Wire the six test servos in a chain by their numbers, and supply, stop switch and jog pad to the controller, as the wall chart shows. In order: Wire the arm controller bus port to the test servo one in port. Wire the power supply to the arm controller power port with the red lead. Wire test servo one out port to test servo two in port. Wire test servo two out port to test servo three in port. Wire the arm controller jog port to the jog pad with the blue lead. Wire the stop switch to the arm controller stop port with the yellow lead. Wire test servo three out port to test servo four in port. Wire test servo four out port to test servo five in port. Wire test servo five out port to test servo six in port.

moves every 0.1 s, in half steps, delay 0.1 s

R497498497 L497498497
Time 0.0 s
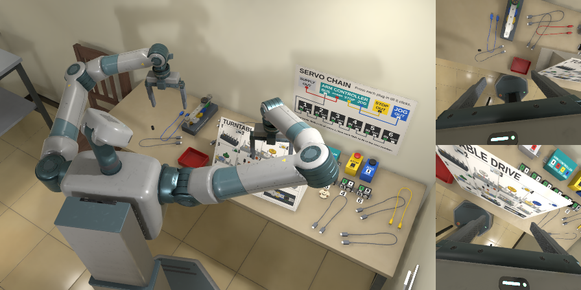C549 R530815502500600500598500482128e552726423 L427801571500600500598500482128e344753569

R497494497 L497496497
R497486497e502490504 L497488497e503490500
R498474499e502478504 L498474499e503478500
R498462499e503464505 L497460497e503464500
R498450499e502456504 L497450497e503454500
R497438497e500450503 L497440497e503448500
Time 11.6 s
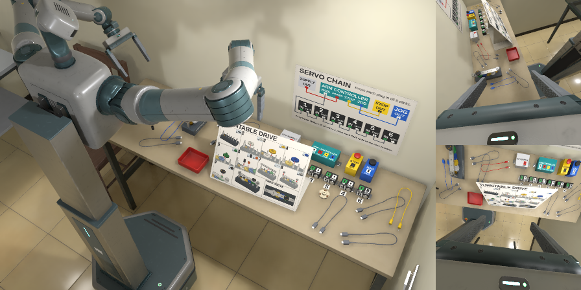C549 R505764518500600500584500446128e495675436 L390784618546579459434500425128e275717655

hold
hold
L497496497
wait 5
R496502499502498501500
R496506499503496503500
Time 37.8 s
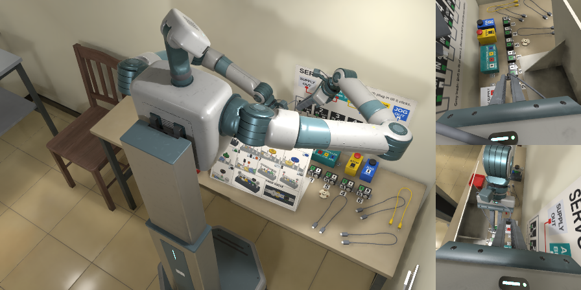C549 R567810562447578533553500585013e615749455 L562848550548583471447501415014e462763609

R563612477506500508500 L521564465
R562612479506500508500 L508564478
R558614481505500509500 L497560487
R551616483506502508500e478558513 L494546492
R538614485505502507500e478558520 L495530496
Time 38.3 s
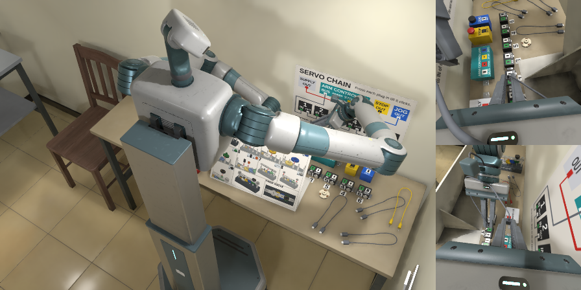C549 R580833558441573536552500585013e612758453 L566861543547583471447500415014e466771602

R530610489505502504500e475560526 L497516497
R525598492503502503500e474556528 L499504502
R522584495 L497494503
R522566495
R522552492
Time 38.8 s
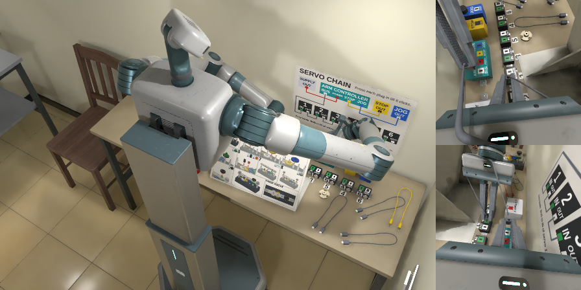C549 R583855557433564538550500587014e606772458 L568867545542586472442501418014e472770598

R525538492
R510518498
hold
hold
L500500500502500501500
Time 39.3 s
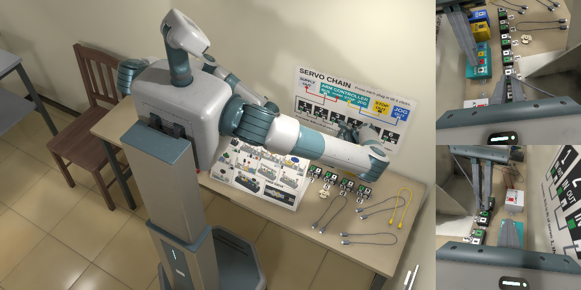C549 R586861556437568538552500585000e605773459 L565865543548583471447501415014e465774600

hold
hold
L496496499
hold
hold
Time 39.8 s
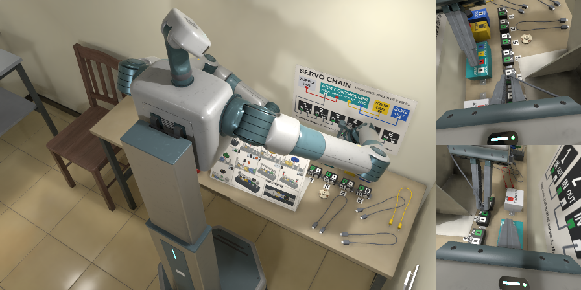C549 R587861556438568538552500585000e605773459 L566865543548583472447501415014e465774600

hold
hold
hold
hold
hold
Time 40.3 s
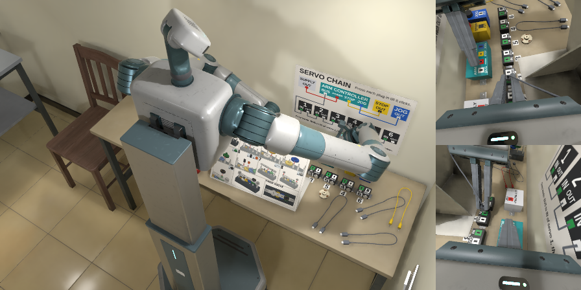C549 R587861556438568538552500585000e605773459 L566865543548583472447501415014e466774600

hold
hold
hold
hold
hold
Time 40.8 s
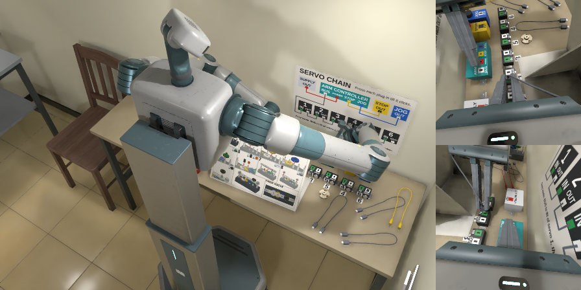C549 R587861556438568538552500585000e605773459 L566865543548583472447501415014e466774600

hold
hold
hold
hold
hold
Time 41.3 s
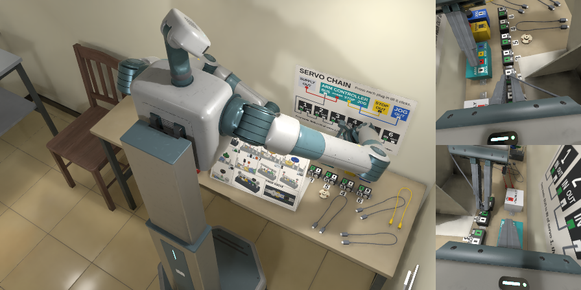C549 R587861556438568538552500585000e605773459 L566865543548583472447501415014e465774600

hold
hold
R501486496 L497486503
R505474494500500500516 L498472506502500501500
R510456488498500496500 L498448512503502505500
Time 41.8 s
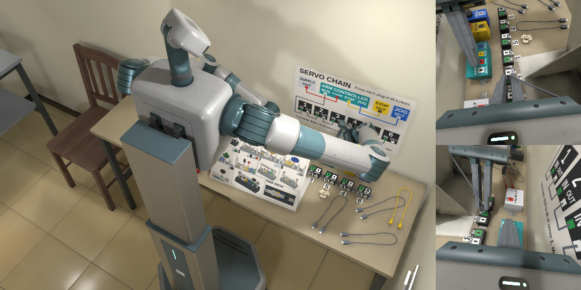C549 R587860556438568538552500585002e606772458 L566864543548583472447501415014e465773601

R512444479495500493539 L497428516504502508500
R513436469492502488500 L496402520507502511500
R510436464490502484540 L492386525507502511500e524402533
R502448463488502480539 L486374530508504512500e520392535
R500462466488502480523 L475374533507504514500e513390534
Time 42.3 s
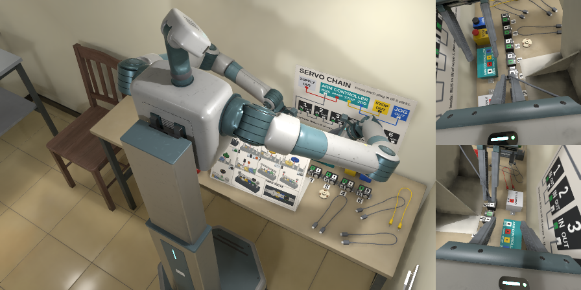C549 R590848550444575535553500585094e611761449 L565846548542587475446502416014e469756608

R496478473490502484500 L462376536508504515500
R496486483493500489500 L451378537508504515500
R496492489 L441380539508504515500
L434382539507504514500
R497496497498500499500 L431382539507504514500e463398532
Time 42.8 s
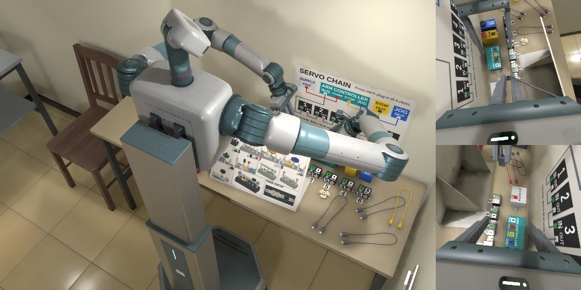C549 R590845546452582531554500584107e612756446 L558822555533592479444502417014e467737615

L430382540508504515500
L430382540508502515500
L430382540508502515500
L431382539508504515500
L430382540508504515500e457408508
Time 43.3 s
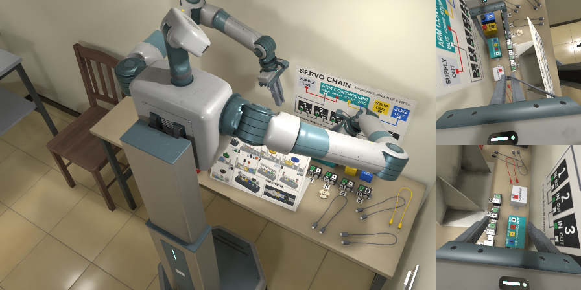C549 R590844545452582531554500584107e612756446 L544796564524596485443501418014e458715621

L431382542508504515500e455410504
L430382540508504515500e452414501
L433384540507502514500e452420499
L435390537507502514500
L445406532507502511500
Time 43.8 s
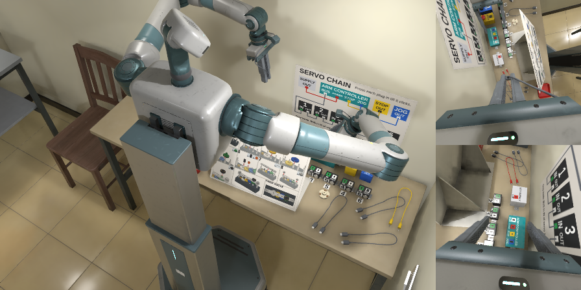C549 R590844546452582531554500584107e612756446 L528769575513599491440501420014e444692622

L454424527507502511500
L467446517
L478466510503502505500
L488482505
hold
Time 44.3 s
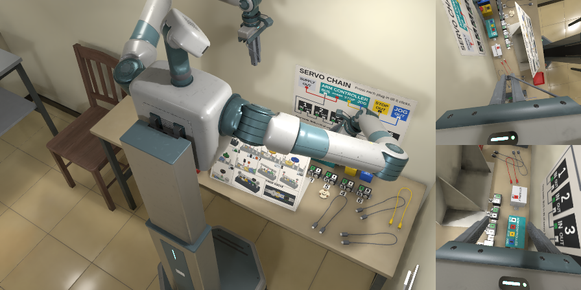C549 R590844545452582531554500584107e612756446 L520755579507600495439500421014e440685621

hold
hold
hold
L496498499
L494498500
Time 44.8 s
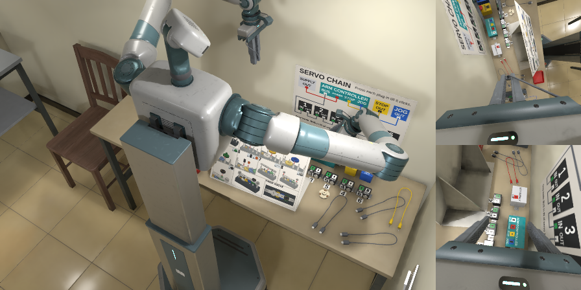C549 R590844546452582531554500584107e612756446 L520755579507600495439500421014e439685621

hold
L494498500
hold
hold
hold
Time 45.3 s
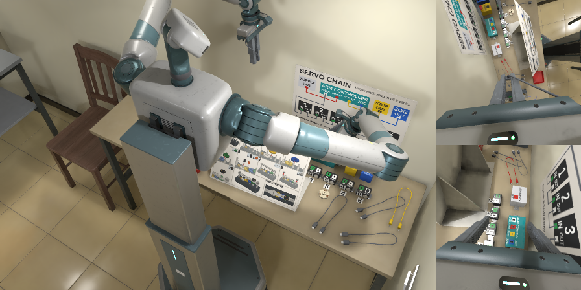C549 R590844546452582531554500584107e612756446 L520755580507600495439500421014e439685622

L496510499
L496526499502500501500
L496550499503500503500
L497572500505500504500e523532504
L497592500505500507500e530542504
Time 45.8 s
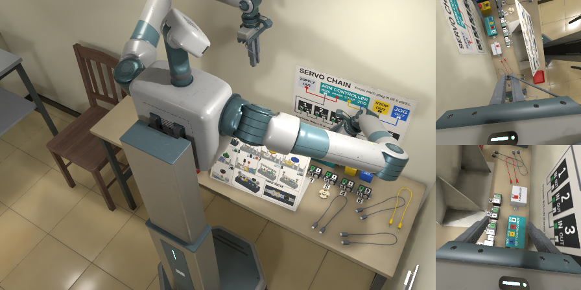C549 R590844545452582531554500584107e612756446 L520760580506600496439500421014e441688622

L497602500505500507500e533548504
L496596499505500507500
R496498499 L496580499505500504500
L494554500
L496532499502500501500
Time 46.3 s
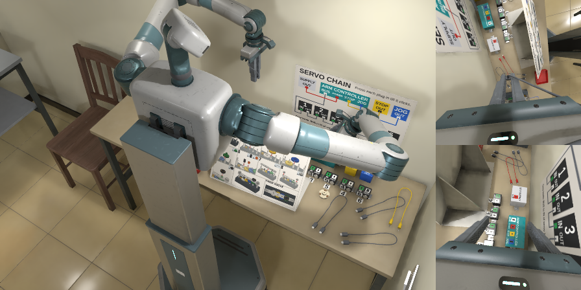C549 R590844546452582531554500584107e612756446 L520781580501600499439500421014e447698623

hold
hold
hold
hold
hold
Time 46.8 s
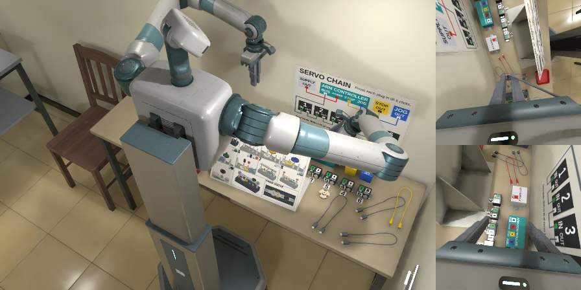C549 R590844545452582531554500584107e612756446 L520784580500600500439500421014e448699623

L498496499500496500500
L500492497499490502500
R497496500 L502484494496484502500
L505478491493476505500
L509472489491468505500
L513466487489462507500
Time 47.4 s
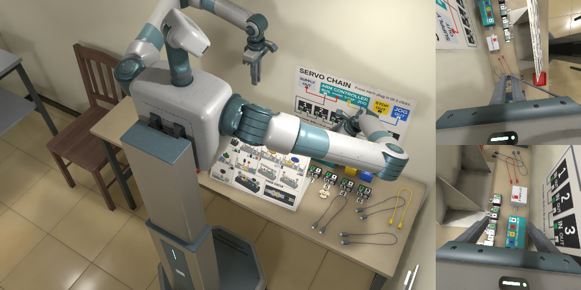C549 R590844546452582531554500584107e612756446 L521781579498600497448496415014e449698622

L516464487488458505500e508486494
L517462486486456504500
L517462486487456503500
L517460486486456501500
L517460486486456501500
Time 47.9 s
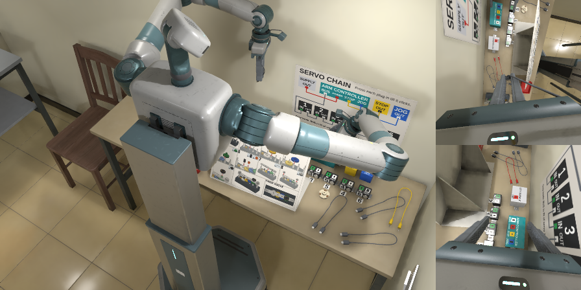C549 R590844546452582531554500584107e612756446 L525773576497599487478486403014e450694621

L517462486484456500500
L520466485482458500500
L520470485480460499500e492500504
L519476487478460498500
L517480486475462495500
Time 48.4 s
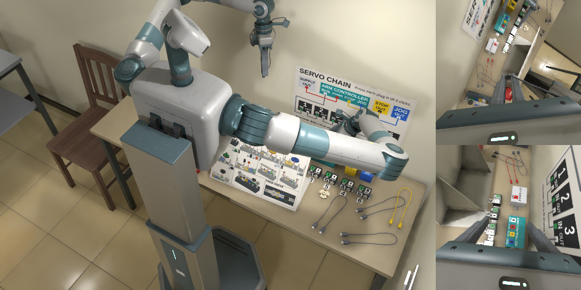C549 R590844546452582531554500584107e612756446 L530767573502597475507475403014e449694621

L517486486472464493500
L517492486471466491500
L517494486469466490500
L520494485469466487500
L520494485470466486500
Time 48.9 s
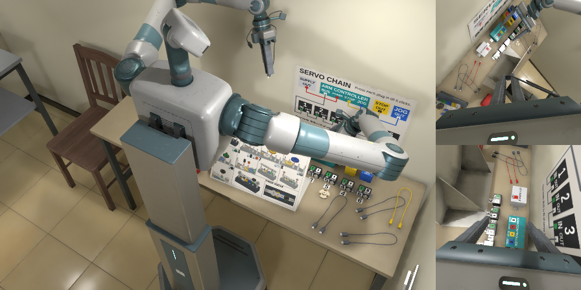C549 R590844546452582531554500584107e612756446 L535764570517588457533453418014e441701626

L522492487472466484500
L520492488473466483500e452538517
L522492490473466480500
L521492491474466478500
L521492494474466478500
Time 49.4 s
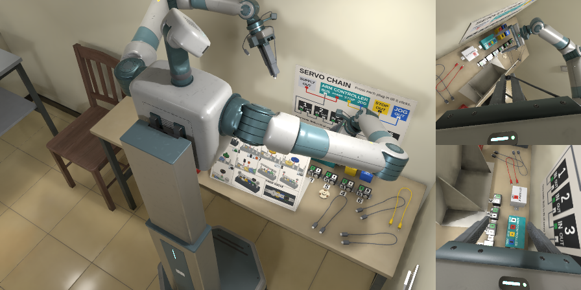C549 R590844546452582531554500584107e612756446 L540763568538576447544435438014e433708629

L521492494477468478500
L519490493478470479500
L516490493483474480500
L512492495486478483500
L505494497492484488500
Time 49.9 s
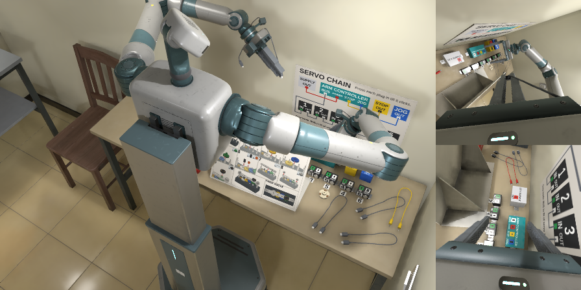C549 R590844546452582531554500584107e612756446 L545761566563558448544418463014e423715631

L501496498495490493500
hold
L498498499498498499500
hold
hold
